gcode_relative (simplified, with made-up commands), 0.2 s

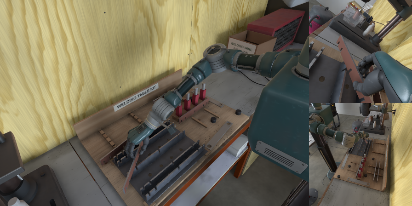R 463 225 95, 6 23 -97, 24 94 24, 25, tips 15 27 124, 24 67 125, 6 67 125, -10 40 67, -22 39 59. Base. Camera 31 489 749, 58 -52 -62, -70 -71 -6

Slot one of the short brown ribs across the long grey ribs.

G91 G1 X-0.3 Y1.5 Z-0.3 A0.0 B0.1 C-2.5 S25.0
